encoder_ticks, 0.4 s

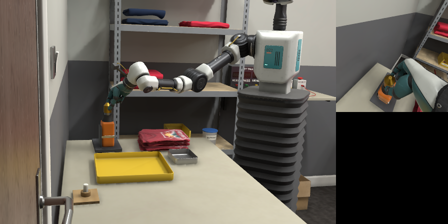R joints 52 25 43 -29 -87 119, 552 -614 197, 36 -29 -88, -63 -78 0, 18, tips 15 23 124, 15 68 125, 7 44 73, -10 40 64, -22 39 58. Torso joints 393. Base. Camera 1970 397 539, -88 -44 -20, -46 89 4
2638,2331,2534,1722,1063,3404,18,15,23,124,15,68,125,7,44,73,-10,40,64,-22,39,58,393,0,0,2048

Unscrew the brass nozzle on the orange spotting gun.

2555,2370,2672,1812,1099,3257,2,16,39,120,18,49,120,7,44,69,-10,40,60,-20,40,55,393,0,0,2048
